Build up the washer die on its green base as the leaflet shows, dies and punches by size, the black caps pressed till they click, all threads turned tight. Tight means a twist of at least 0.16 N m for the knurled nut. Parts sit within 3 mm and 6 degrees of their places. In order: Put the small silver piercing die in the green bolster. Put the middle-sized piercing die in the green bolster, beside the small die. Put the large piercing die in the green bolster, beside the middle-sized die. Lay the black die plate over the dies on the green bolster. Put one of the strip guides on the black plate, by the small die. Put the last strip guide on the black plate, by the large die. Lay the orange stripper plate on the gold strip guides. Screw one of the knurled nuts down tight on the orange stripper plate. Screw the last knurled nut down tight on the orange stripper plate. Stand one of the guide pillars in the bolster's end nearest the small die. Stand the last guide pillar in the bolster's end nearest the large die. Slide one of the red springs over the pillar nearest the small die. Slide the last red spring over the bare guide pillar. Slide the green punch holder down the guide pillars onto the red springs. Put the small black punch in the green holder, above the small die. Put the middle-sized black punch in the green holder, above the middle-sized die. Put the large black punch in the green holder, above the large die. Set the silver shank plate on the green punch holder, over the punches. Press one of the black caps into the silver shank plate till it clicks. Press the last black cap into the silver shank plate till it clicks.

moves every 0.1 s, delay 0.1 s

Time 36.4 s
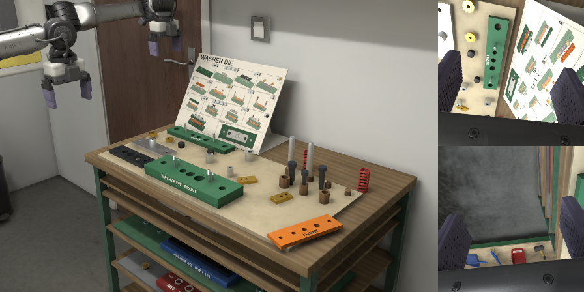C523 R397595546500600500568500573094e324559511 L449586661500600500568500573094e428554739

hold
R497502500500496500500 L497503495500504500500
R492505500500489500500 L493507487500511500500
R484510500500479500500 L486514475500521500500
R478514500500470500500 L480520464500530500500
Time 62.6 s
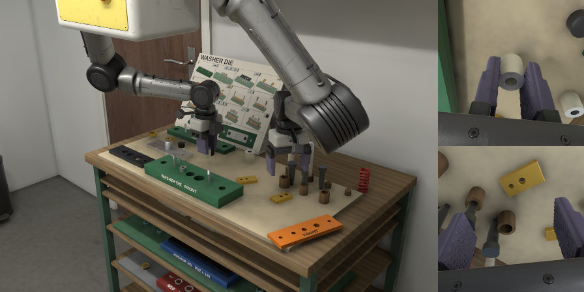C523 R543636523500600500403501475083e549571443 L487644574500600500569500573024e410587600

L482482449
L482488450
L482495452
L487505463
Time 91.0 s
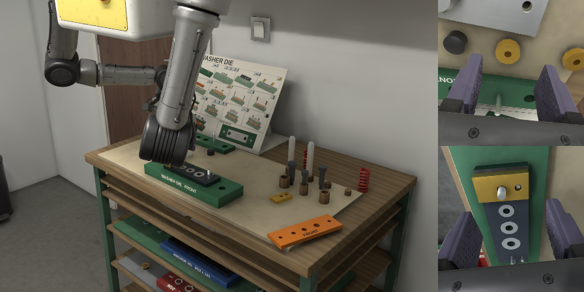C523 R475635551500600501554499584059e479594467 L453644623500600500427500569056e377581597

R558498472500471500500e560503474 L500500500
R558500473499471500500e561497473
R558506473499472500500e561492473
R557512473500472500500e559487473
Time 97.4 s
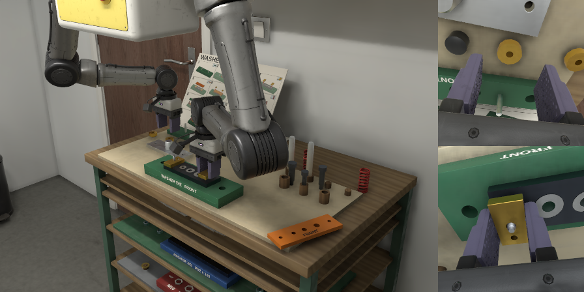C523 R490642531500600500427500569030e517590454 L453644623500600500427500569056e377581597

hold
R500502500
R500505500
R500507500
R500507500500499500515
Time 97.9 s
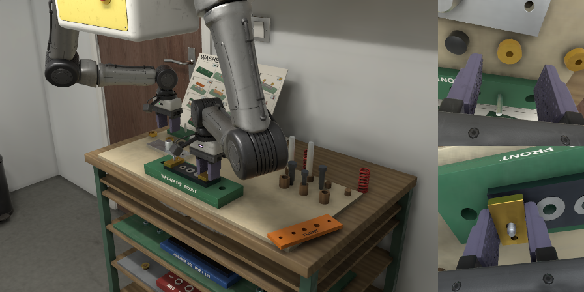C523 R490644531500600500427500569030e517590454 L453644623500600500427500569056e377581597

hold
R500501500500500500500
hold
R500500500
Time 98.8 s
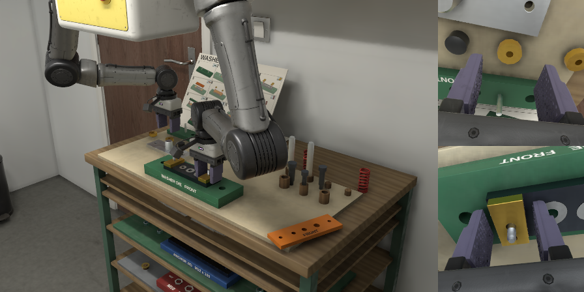C523 R490644531500600500427500568045e517590454 L453644623500600500427500569056e377581597

R514473488500502500500
R527477476500505500500
R538487466500507500500
R543500462499507500500
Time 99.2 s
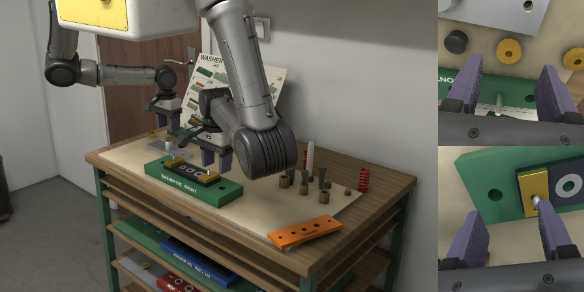C523 R500634522500600501431500572062e523585444 L453644623500600500427500569056e377581597

R545508461499507500500e530469462
R545510461500507500500
R545511461500507500500
R545511461500507500500
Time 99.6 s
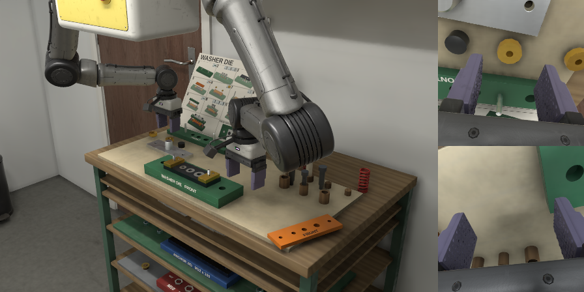C523 R519638506500600500439500579083e535571429 L453644623500600500427500569056e377581597

R545511461500508500500
R545511461500508500500
R544511461500507500500
R543511463500507500500
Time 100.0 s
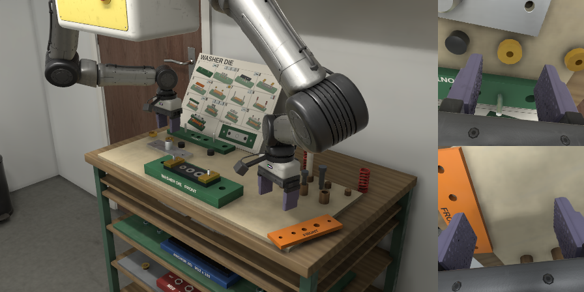C523 R538643490499600500448500585083e543557419 L453644623500600500427500569056e377581597

R535508470500506500500
R524506479500504499500
R511503490
R503501497
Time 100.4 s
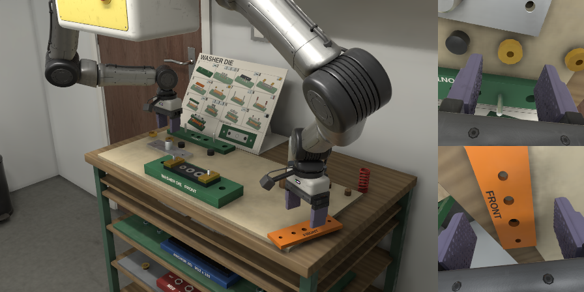C523 R549646481500600500453500588083e547550416 L453644623500600500427500569056e377581597

hold
hold
R500509501
R500517502
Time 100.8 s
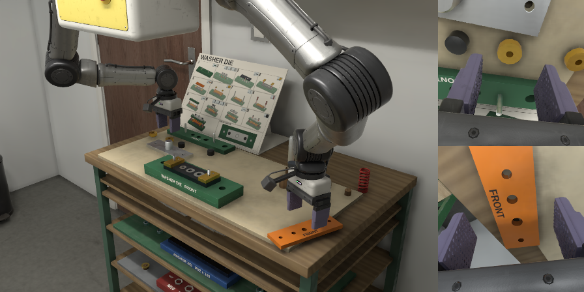C523 R549647480500600500453500588083e546550416 L453644623500600500427500569056e377581597

R500521502
R500519501 L500500500
R500515500
R500510500
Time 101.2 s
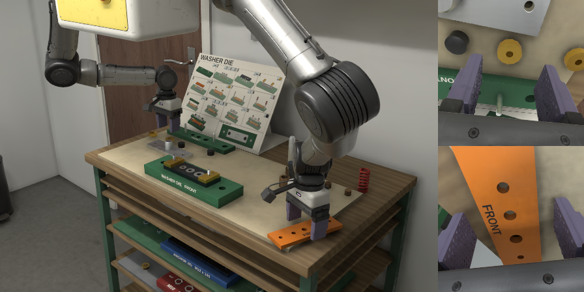C523 R549654481500600500453500588083e544555418 L453644623500600500427500569056e377581597

R500505500
hold
hold
R500500500500500500464
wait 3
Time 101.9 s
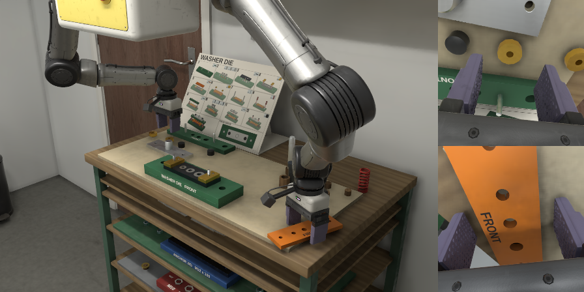C523 R549656481500600500453500588083e543557419 L453644623500600500427500569056e377581597

hold
hold
hold
hold
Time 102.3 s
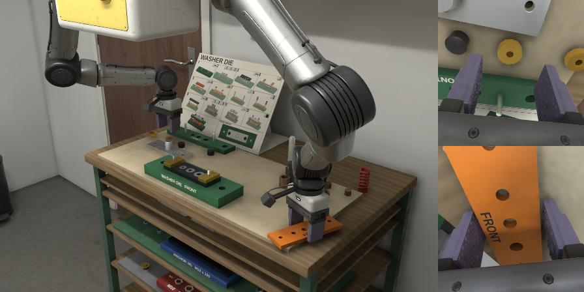C523 R549656481500600500453500588056e543557419 L453644623500600500427500569056e377581597

hold
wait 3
R498489502500502500500
R493478507500504500500
R480473519500510500500e498500498
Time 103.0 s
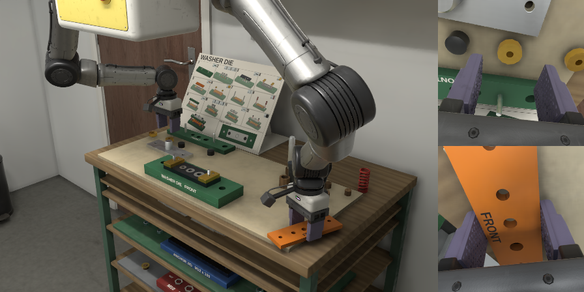C523 R548654482500600500455500589056e543556418 L453644623500600500427500569056e377581597

R466474531500517500500
R456477539500521500500
R454479540501522501500
R456480540501522500500
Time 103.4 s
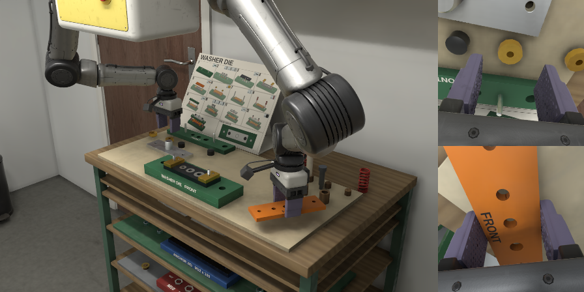C523 R534644494500600500478500598056e534566421 L453644623500600500427500569056e377582597

R456480539500522500500
R456481540500522500500
R455482540500522501500e456534531
R455486540500522500500e454531535
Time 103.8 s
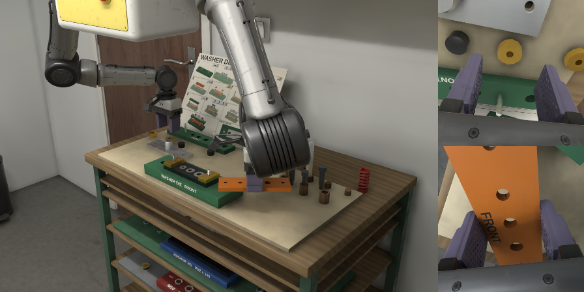C523 R515636511500600500511500599056e515581431 L453644623500600500427500569056e377582597

R455491540500522500500e450527538
R453495541501523500500e447523540
R452497541501523501500e446518541
R453498541500522501500e447512541
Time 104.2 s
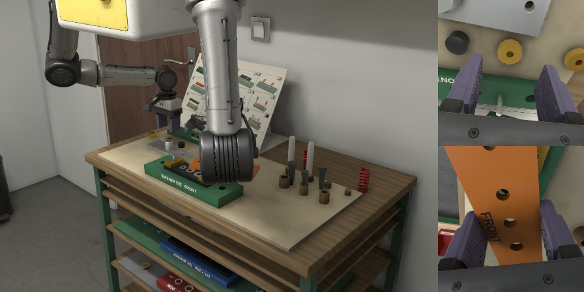C523 R496634527500600500543500590056e493591448 L453644623500600500427500569056e377582597

R456499539500521500500e450506539
R465500531500517500500e461502530
R476502521501512500500e474500520
R489502510501506500500
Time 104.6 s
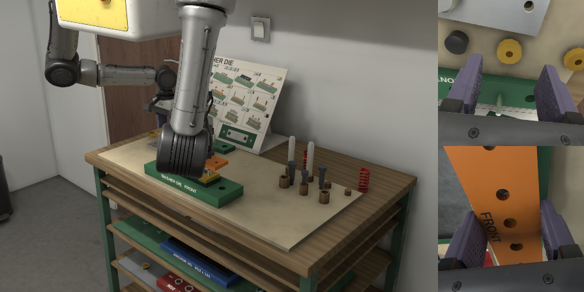C523 R479634542500600499566500575056e477593461 L453644623500600500427500569056e377582597

hold
R500498500
hold
hold
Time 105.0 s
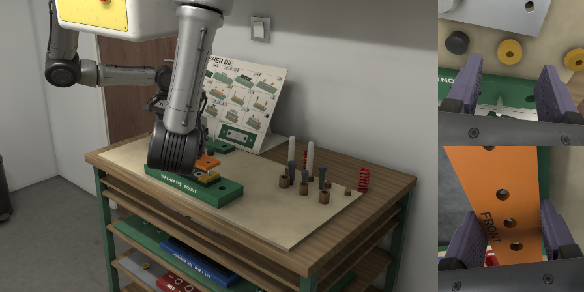C523 R477635543500600500569500573056e476592462 L453644623500600500427500569056e377582597

R500502500
R501506500
R501507500
R500505500
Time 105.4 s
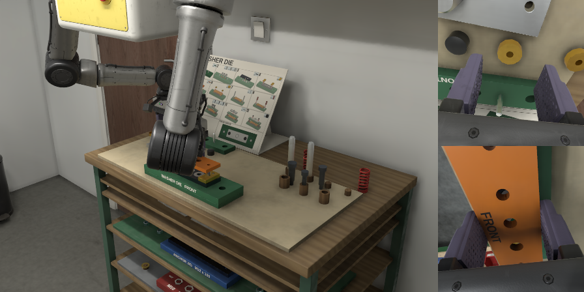C523 R477638543500600500569500573056e476592462 L453644623500600500427500569056e377582597

R500506500
R500508500
R500507500
R500504500
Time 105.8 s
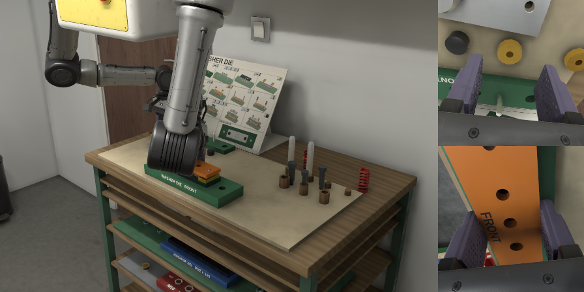C523 R477641543500600500569500573056e476592462 L453644623500600500427500569056e377582597

R500501500
R500500500
hold
hold
hold
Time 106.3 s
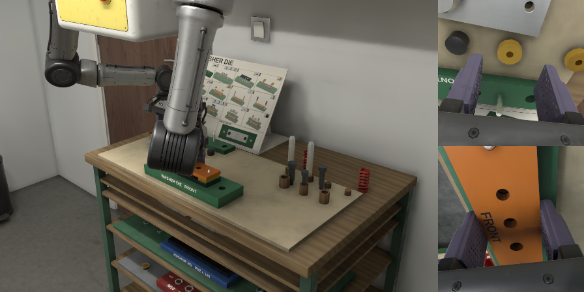C523 R477642543500600500569500573056e476592462 L453644623500600500427500569056e377582597

R500501500500500500514
hold
hold
R500501500
hold
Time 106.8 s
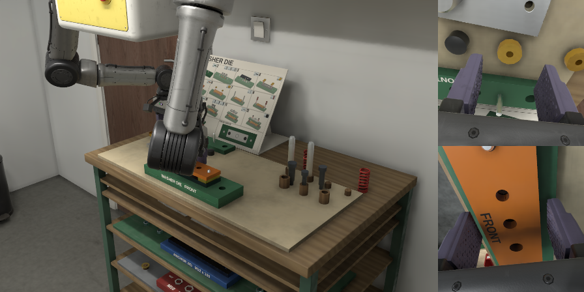C523 R477643544500600500569500573070e476592462 L453644623500600500427500569056e377582597

hold
hold
R500488500500500500474 L500509500
R503476500500496500500e505501501 L501518499
R516472503500481500500e527506504 L501523498
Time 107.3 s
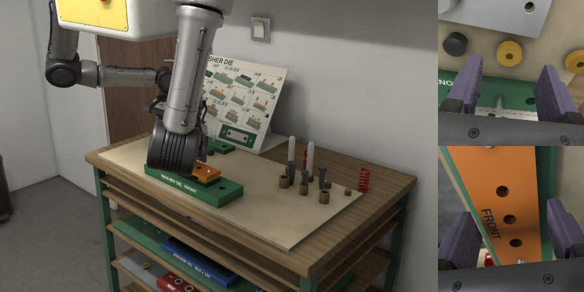C523 R477638544500600500567500574070e476593462 L453648623500600500427500569056e378582596

R532477505500464500500e551509508 L501522499
R542484507499453500500e565507511 L501517501
R543489508499449500500e570503512 L500512501500500500464
R543491508500449500500e571497512 L500506500
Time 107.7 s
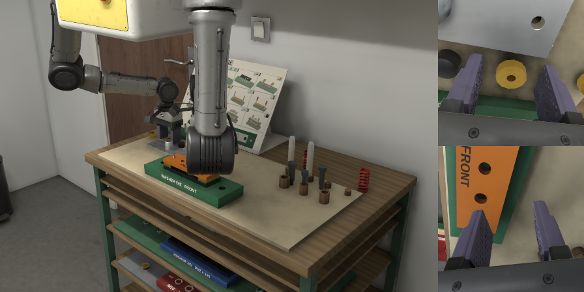C523 R490631546500600500522500598044e493595464 L453655623500600500427500569056e380584595

R544491508500449501500e570492512
R544491507499448501500e567486511
R544492508500448500500e565481511
R543492508500449500500 L499500500
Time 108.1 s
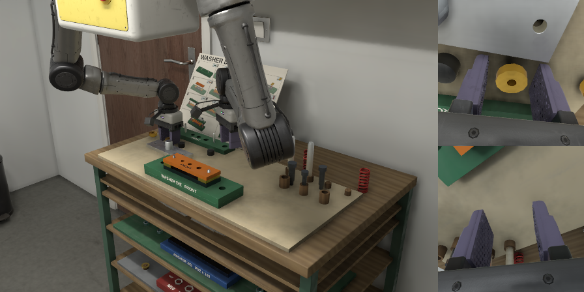C523 R508627549500600500449500586044e523592469 L453656623500600500427500569041e381584595

R543492507500449500500
R543491507500448500500
R543491508500448500500
R544493508500448500500
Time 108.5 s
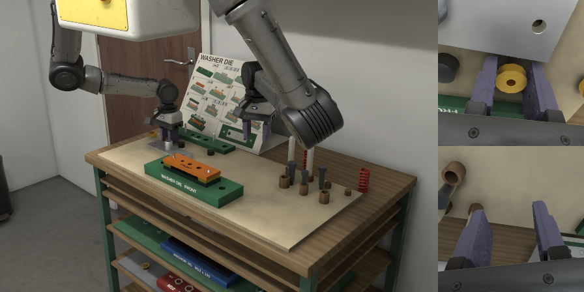C523 R529623553500600500402500519044e551578474 L453656623500600500427500569029e381584595

R544495508500448500500
R543498507500449500500
R541499507500451500500
R533500505500460500500
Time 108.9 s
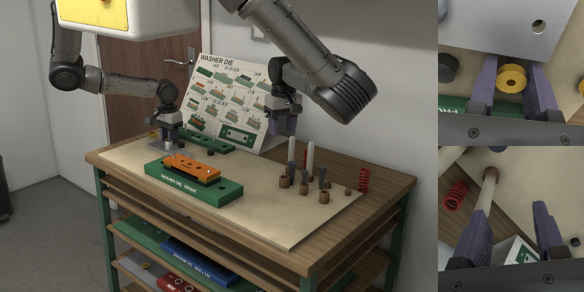C523 R547622556500600500415500448044e565566477 L453656623500600500427500569029e381584595

R523499504500472500500
R511500502500485500500
R503500501500495500500
hold
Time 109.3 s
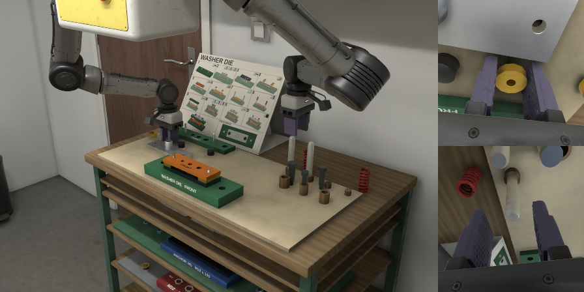C523 R553622557500600500431500427044e569562478 L453656623500600500427500569029e381584595

hold
Le499498505
L500500500e498493514
Le497489521
Le498486525
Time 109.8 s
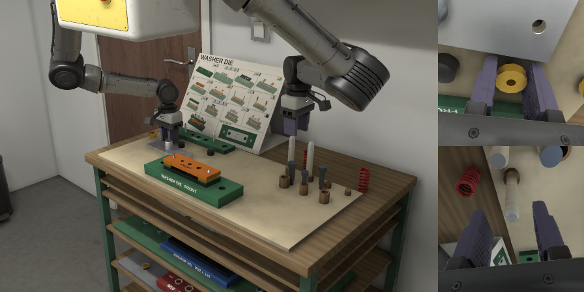C523 R553622557500600500431500427044e569563478 L453656623500600500427500569029e380581600

Le499485525
Le501485524
Le502485524
L500493500e500486520
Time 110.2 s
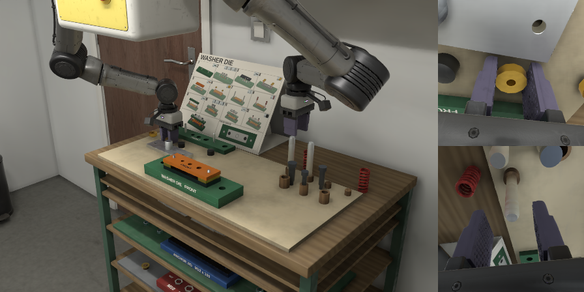C523 R553622557500600500431500427044e568563478 L453656623500600500427500569029e380575610

L500481500e495488514
L505471489500493500500
L512467471500481500500
L519471453500470500500
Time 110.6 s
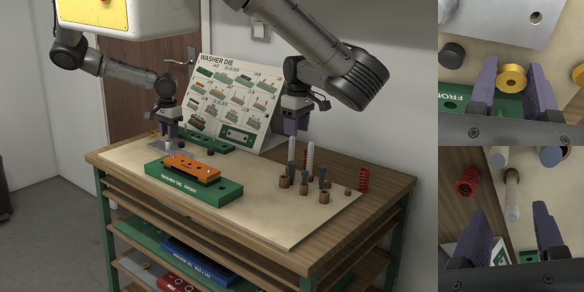C523 R553622557500600500431500427044e568563478 L454647620500600500422500563029e378573612

L523480443500464500500
L524487440500461500500
L525491439500460500500
L525492438500459500500
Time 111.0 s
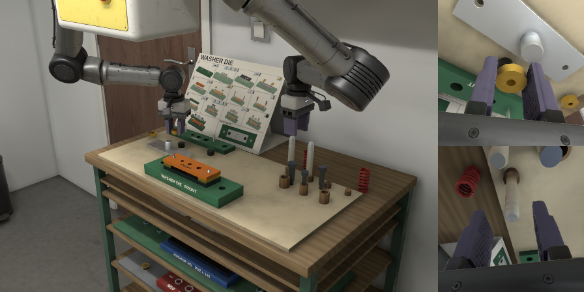C523 R553622557500600500431500427044e569563478 L464639597500600500401500516029e384585594

L525492439500459500500e523526440
L525492439500460500500e524521437
L524493439500460500500e525516434
L524494438500460500500e525510429
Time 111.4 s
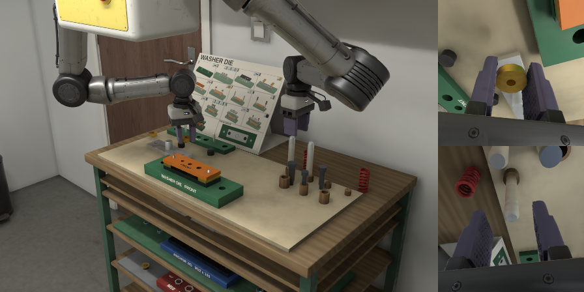C523 R553622557500600500431500427044e569563478 L474636571500600500409500459029e394594568

L525495438500459500500e525503427
L525496439500460500500e525496428
L525498439500460500500e524490430
R500500500 L521501447500465500500e520488441
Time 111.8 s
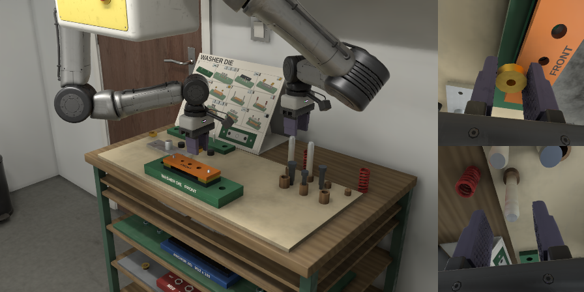C523 R553622557500600500431500427044e568563478 L485634545500600500448499415029e405594538

L515505461501474500500e513490463
L508506478501485499500e507496485
L503504491500494499500e502499497
hold
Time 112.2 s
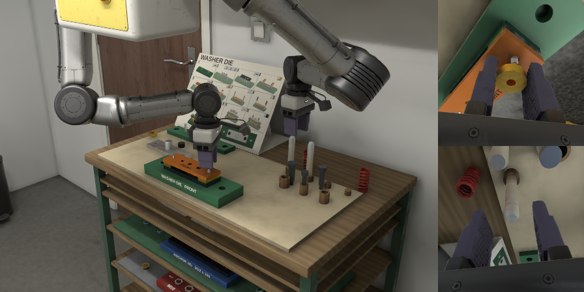C523 R553622557500600500431500427044e569563478 L490636531500600501478501402029e409591528

hold
hold
L501501501
L501503501
L501505500
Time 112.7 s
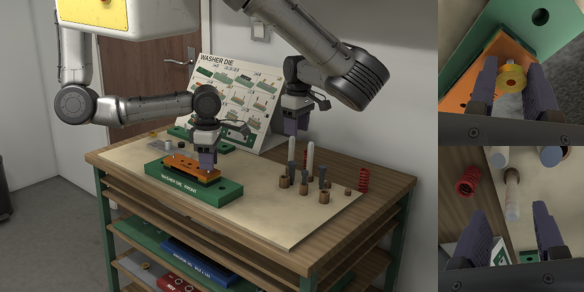C523 R553622557500600500431500427044e569563478 L490636531500600500478500402029e409591528

L500505500
L500504500
L500503500500504500500
L501502500500523500500e501502506
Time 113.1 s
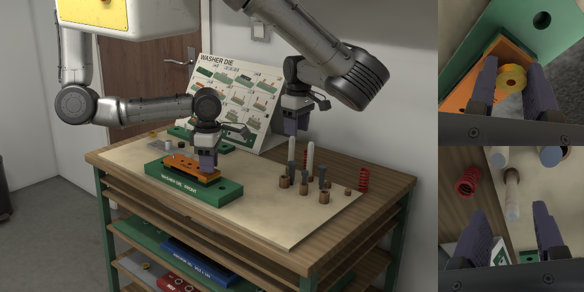C523 R553622557500600500431500427044e569563478 L490638531500600500478500402029e409591528

L501500500500545500500
L501500500500557500500
L501500500500559500500e505511546
L501500500500559500500
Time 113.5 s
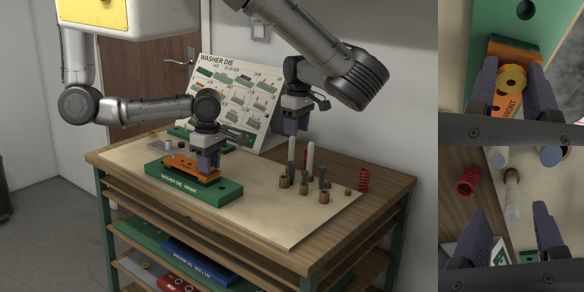C523 R553622557500600500431500427044e569563478 L490638531500600500431500427029e409594537

L501500500500558500500e511506548
L501500500500558500500
L501500500500559500500
L501500500500559500500e519498545
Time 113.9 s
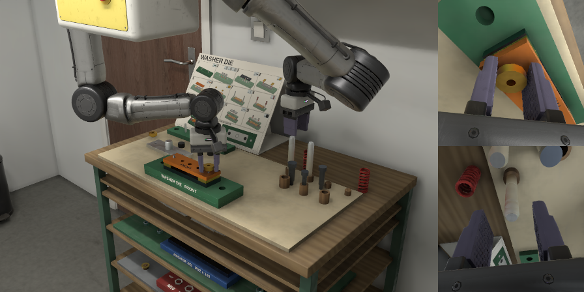C523 R553622557500600500431500427044e569563478 L490638531500600500401500514029e414596560

L501500500500559500500
L501500500500560500500
L501500500500560500500e525490539
L501500500500559500500
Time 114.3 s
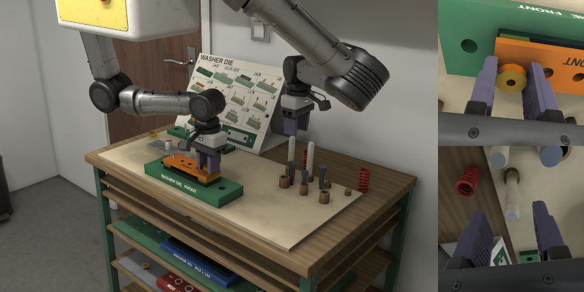C523 R553622557500600500431500427044e569563478 L490638531500600500446500584029e424594578

L501500500500558500500
L501500500500559500500e530485532
L501500500500559500500
L502500500500559500500
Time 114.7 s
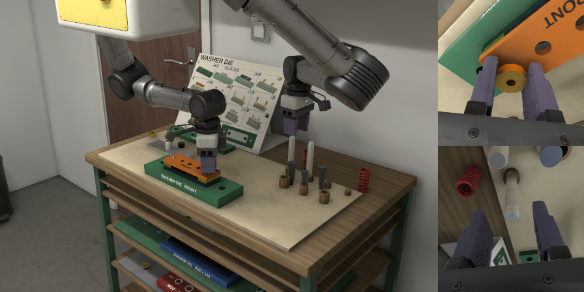C523 R553622557500600500431500427044e569563478 L490639531500600500527500596029e435588591

L502500500500559500500
L502500500500559500500
L502500500500559500500e534475519
L502500500500559500500
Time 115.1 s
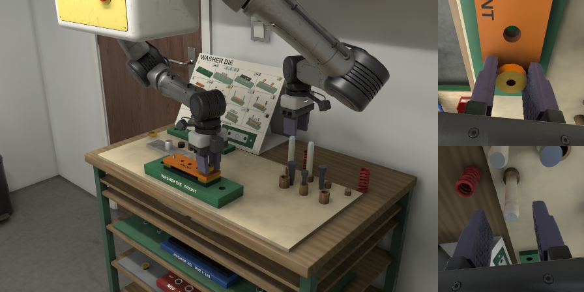C523 R553622557500600500431500427044e569563478 L490639531500600500590500543029e448579599

L502500500500559500500
L502500500500559500500
L502500500500559499500
L502499500500559499500
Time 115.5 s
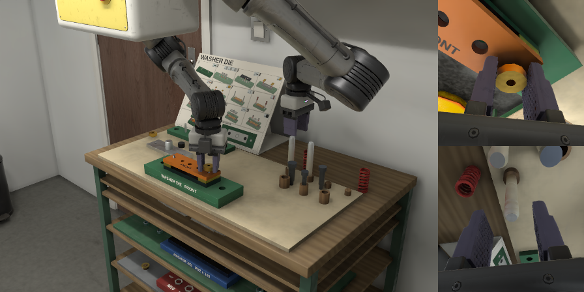C523 R553622557500600500431500427044e568563478 L490639531500600500592501461029e461568603

L502499500500560500500
L502499499500560500500
L502499500500559499500e526475496
L502499500499559499500e512488498
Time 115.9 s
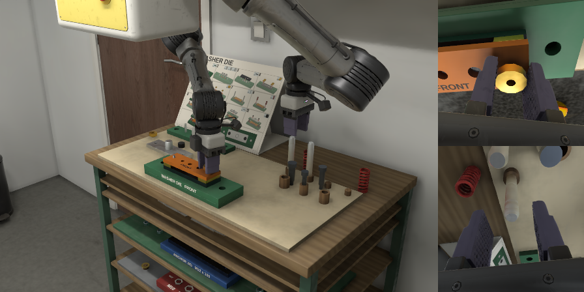C523 R553622557500600500431500427044e569563478 L490639531499600500530500405029e474557603

L501499500500559500500e503497500
L502499500500559500500e501499500
L502499500499559500500e507493498
L502499499499559500500
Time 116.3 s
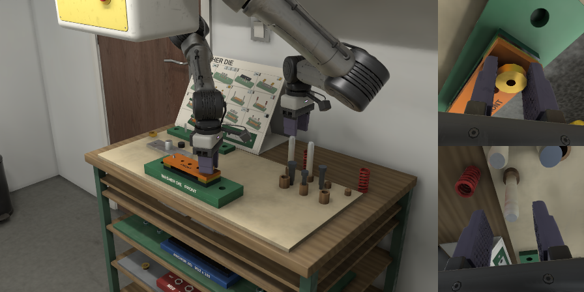C523 R553622557500600500431500427044e569563478 L490639531500600500449500414029e476555602

L502499500500555500500
L501499500500535500500
L501499500500514499500
hold
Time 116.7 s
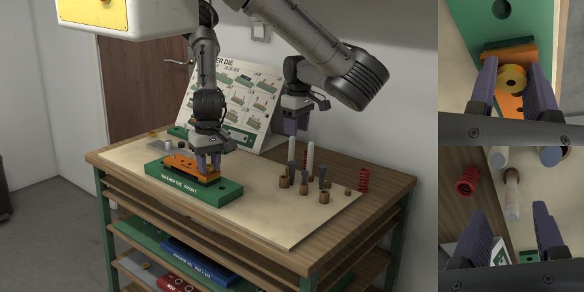C523 R553622557500600500431500427044e569563478 L490639531500600500408500461029e482548599

hold
L501499500500500500512
hold
hold
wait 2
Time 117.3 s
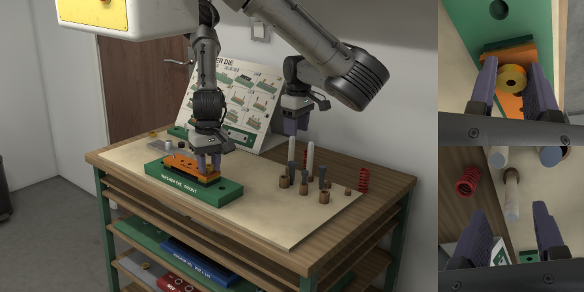C523 R553622557500600500431500427044e569563478 L490639531500600500408500462034e483548599

hold
L500500499500496500500e493508504
L500500499500476500500e475526511
L499500500500455500500
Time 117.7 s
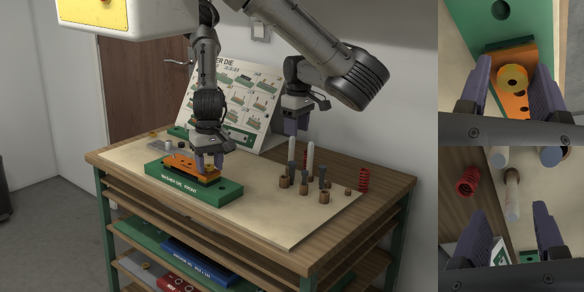C523 R553622557500600500431500427044e569563478 L491638531500600500410500457041e478553601

L498501501500445500500
L500500500500443500500
L501500500500442500500e467530502
L500500500500442500500
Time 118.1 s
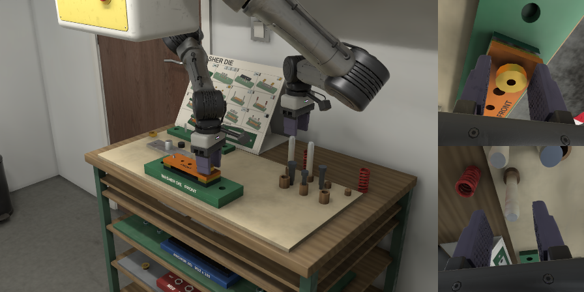C523 R553622557500600500431500427044e569563478 L491638531499600500468500405041e465565604

L499501500500442500500
L500500500501442500500
L500501500501442500500
L500501500500443499500
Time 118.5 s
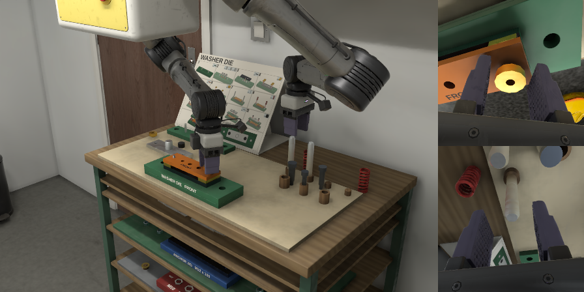C523 R553622557500600500431500427044e569563478 L491638531499600500540500408041e455574602

L500501500500443499500
L500500500500443500500
L500500500500442500500
L500500500501442500500e474517480
